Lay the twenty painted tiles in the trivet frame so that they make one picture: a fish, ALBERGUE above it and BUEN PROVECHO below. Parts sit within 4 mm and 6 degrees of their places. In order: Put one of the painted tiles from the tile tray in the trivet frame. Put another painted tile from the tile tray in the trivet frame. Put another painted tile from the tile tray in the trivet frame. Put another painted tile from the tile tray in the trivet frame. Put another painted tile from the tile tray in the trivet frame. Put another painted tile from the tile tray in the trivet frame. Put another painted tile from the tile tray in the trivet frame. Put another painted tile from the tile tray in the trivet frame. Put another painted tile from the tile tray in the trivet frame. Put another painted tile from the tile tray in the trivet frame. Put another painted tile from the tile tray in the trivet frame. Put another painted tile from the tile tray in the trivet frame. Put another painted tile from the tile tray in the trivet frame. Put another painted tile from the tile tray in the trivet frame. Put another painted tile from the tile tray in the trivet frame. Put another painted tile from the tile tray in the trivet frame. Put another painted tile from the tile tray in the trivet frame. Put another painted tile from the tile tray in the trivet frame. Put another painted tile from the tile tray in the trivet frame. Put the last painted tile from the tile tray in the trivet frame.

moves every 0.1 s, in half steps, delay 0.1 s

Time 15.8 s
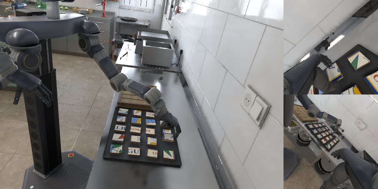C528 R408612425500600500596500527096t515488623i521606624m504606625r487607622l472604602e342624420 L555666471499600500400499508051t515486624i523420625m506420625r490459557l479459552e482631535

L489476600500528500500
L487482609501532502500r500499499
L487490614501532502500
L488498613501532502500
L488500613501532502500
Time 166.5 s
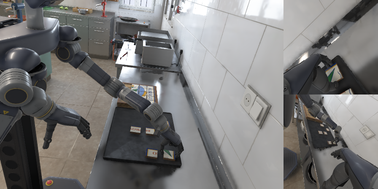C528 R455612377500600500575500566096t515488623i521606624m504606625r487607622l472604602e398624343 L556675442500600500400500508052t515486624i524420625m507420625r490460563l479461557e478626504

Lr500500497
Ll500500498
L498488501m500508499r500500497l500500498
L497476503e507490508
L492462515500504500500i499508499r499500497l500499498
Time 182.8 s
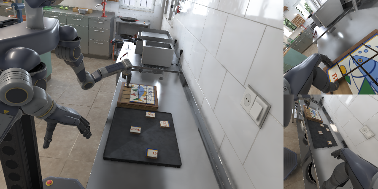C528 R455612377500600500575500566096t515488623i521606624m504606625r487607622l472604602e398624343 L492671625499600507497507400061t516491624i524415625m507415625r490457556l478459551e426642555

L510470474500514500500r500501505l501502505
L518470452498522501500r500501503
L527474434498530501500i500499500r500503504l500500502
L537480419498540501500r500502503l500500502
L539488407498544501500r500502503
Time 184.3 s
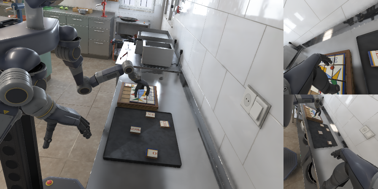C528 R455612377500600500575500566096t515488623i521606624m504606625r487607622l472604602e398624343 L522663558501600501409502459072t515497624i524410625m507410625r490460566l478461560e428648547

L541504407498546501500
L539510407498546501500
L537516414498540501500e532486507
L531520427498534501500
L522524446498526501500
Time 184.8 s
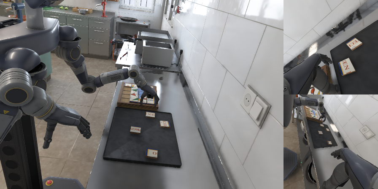C528 R455612377500600500575500566096t515488623i521606624m504606625r487607622l472604602e398624343 L532666535500600500400500495072t515497624i524410625m507410625r490460566l478461560e436645548

L516522465500518500500
L508516480500510500500
L501508491
hold
L498500501
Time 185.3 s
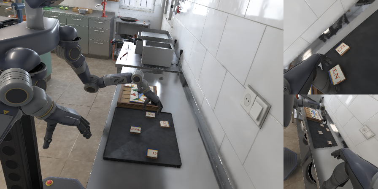C528 R455612377500600500575500566096t515488623i521606624m504606625r487607622l472604602e398624343 L535671528499600500400499507072t515497624i524410625m507410625r490460566l478461560e438645547

hold
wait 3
L499500503500502500500
hold
hold
hold
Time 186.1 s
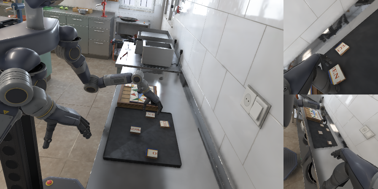C528 R455612377500600500575500566096t515488623i521606624m504606625r487607622l472604602e398624343 L536671528499600500400499507072t515497624i524410625m507410625r490460566l478461560e438644547

L496510499499500498500t500495500i500505500m500505500
L496520499
L497520499t500495500i500505500m500505500
L498514501t500495500i500505500m500505500
L498508501t499495500i500505500m500505500
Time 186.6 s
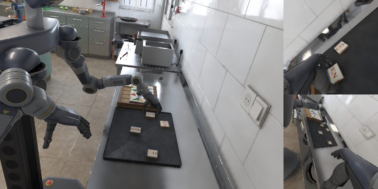C528 R455612377500600500575500566096t515488623i521606624m504606625r487607622l472604602e398624343 L535674528500600500400500507062t516492624i524415625m507415625r490460566l478461560e436646546

Li500505500m500505500
Lt500496500i500505500m500505500
Lt500501500i500505500m500505500
Lt500497500i500501500m500501500
Lt501490499i499502499m500502499r500499498l501500498
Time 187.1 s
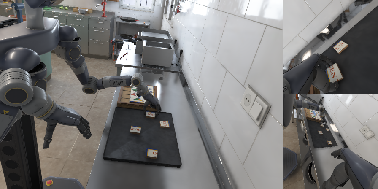C528 R455612377500600500575500566096t515488623i521606624m504606625r487607622l472604602e398624343 L535675528500600500400500507054t515490624i524421626m507421626r490460566l478461560e436646545

Lt501483498i499504499m500504498r500500497
Li499506499m500506498l501499497
Lt501485499i499509500m499508499r500500497l501500497
Lr500500497
L498496501r500500497l500500498
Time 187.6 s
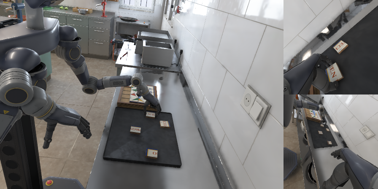C528 R455612377500600500575500566096t515488623i521606624m504606625r487607622l472604602e398624343 L535675528500600500400500507051t515487624i523420625m506420625r490460562l479461556e436646545

L498488501t500485498i500508499r500500497l500500498
L497476503
L491464511499494498500r500499497l500499498
L485456524499486498500
L474458544501474497500
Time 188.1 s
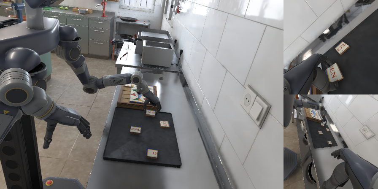C528 R455612377500600500575500566096t515488623i521606624m504606625r487607622l472604602e398624343 L534669530501600500400501504051t515487624i524421626m506421626r491460558l479460553e436646547

L466464564501464496500r499499499l500499498e474506504
L456474577501456496500
L451482588501450496500
L450492592501448496500r500499499l500499499
L452498591501448497500
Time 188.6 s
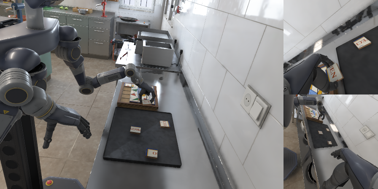C528 R455612377500600500575500566096t515488623i521606624m504606625r487607622l472604602e398624343 L523662552505600501408505461051t514487624i524421625m506421626r490458557l478459551e427649544

L451500589503448497500
L452500591505446496500e479508488
L449500590505446496500e484502495
L449498590503448497500
L451498589503448497500
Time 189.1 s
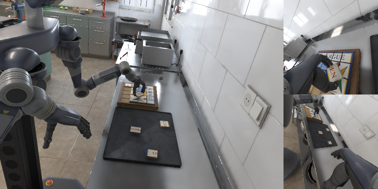C528 R455612377500600500575500566096t515488623i521606624m504606625r487607622l472604602e398624343 L510662577507600507438510422051t514487624i524421625m506421626r490458556l478458551e422651541

L452500591506448498500
L451504589506448498500
L453508589506448498500
L457512581504452501500e507490523
L463516569504460501500e507488523
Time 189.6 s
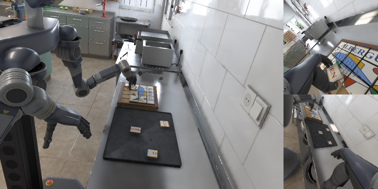C528 R455612377500600500575500566096t515488623i521606624m504606625r487607622l472604602e398624343 L499664599504599513478514403051t514487624i524421625m506421626r490458556l478458551e423650544

L472518551504470501500
L481518533502480499500
L489512518502488499500
L494506508
hold
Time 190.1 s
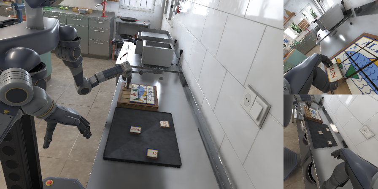C528 R455612377500600500575500566096t515488623i521606624m504606625r487607622l472604602e398624343 L493668610501599516499516401051t514487624i524421625m506421626r490458556l478458551e424649545

hold
L497498499
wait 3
L495498497498498501500
L494500496
L495504497
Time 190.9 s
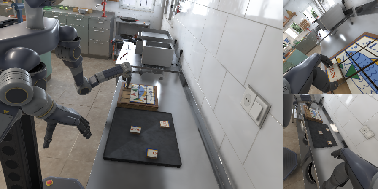C528 R455612377500600500575500566096t515488623i521606624m504606625r487607622l472604602e398624343 L493668610500599516500516401051t514487624i524421625m506421626r490458556l478458551e424649545

L496512499
L498514501
L498514501
L497512499
L497506499
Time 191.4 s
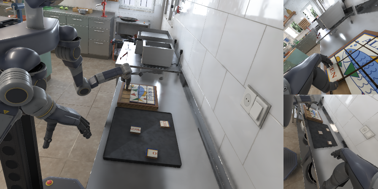C528 R455612377500600500575500566096t515488623i521606624m504606625r487607622l472604602e398624343 L492672610500599515500515401051t514487624i524421625m506421625r490458556l478458551e424650544

L499502498
hold
hold
L498500501t500492499i500504499m500504499
L498498501t500501500i500501500m500501500
Lt500502500i500498500m500498500
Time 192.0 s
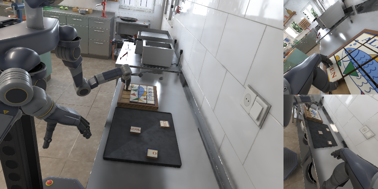C528 R455612377500600500575500566096t515488623i521606624m504606625r487607622l472604602e398624343 L492672610500599516500516401052t514488624i524421625m506421625r490458556l478458551e424650543

L498496501t500502500i500497500m500497500
L498490501t500503500i500496500m500496500
L499484498t500507500i500492500m500491500r500501502l500501501
L500476487500506500500t500507500i500492500m500491500r500502506l501503503
L501470472498510501500t501505500m500494500r500500505l500501504
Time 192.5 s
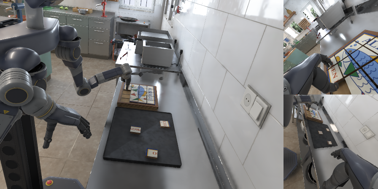C528 R455612377500600500575500566096t515488623i521606624m504606625r487607622l472604602e398624343 L492670609500599515499516401065t514493624i524414625m506414626r490459557l478458551e424650544

L505472450498518501500r500501503l501502504
L511478429498526501500r500500502l500501506e485512480
L514482413496532499500r500500502
L513488405496536499500r500500502
L514494401496538501500r500500502
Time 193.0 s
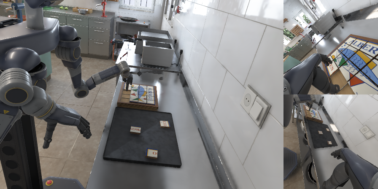C528 R455612377500600500575500566096t515488623i521606624m504606625r487607622l472604602e398624343 L495664591503599513477513404072t515497624i524410625m506410626r490459563l478461559e420653537

L516498400496540501500r500500502
L516500400496540501500r500500502e484512463
L516500400496538501500r500500502
L516498400496538501500l501500500
L516498400497538503500
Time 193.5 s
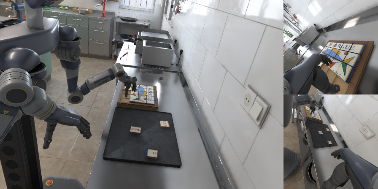C528 R455612377500600500575500566096t515488623i521606624m504606625r487607622l472604602e398624343 L500663564506599508443510418072t515497624i524410625m506410626r490460566l478461559e416657526

L515500403497538503500
L516500400497538503500
L516498400497538503500
L516500400497538503500e503498503
L516500402497538503500e508496512
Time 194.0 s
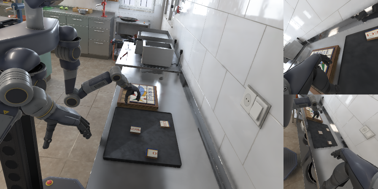C528 R455612377500600500575500566096t515488623i521606624m504606625r487607622l472604602e398624343 L505663533505600504416506447072t515497624i524410625m506410626r490460566l479461559e416658522

L515500403497538503500e517496520
L516500400497538503500e526494527
L516500400497538503500e536492532
L516504400497538503500e542490531
L516508402497538503500e544488526
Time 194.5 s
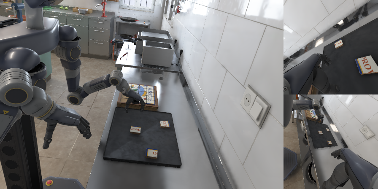C528 R455612377500600500575500566096t515488623i521606624m504606625r487607622l472604602e398624343 L509663508502600501403503476072t515497624i524410625m506410626r490460566l479461559e424656529

L514516413499534503500e539488517
L511522425499530503500
L509524443498522501500
L507522462498514501500
L502516480498508501500
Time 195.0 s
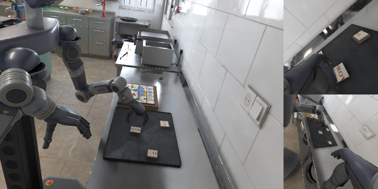C528 R455612377500600500575500566096t515488623i521606624m504606625r487607622l472604602e398624343 L513669487500600500400500503072t515497624i524410625m506410626r490460566l479461559e432654531

L499508492500504500500
hold
L499500503499500498500
hold
hold
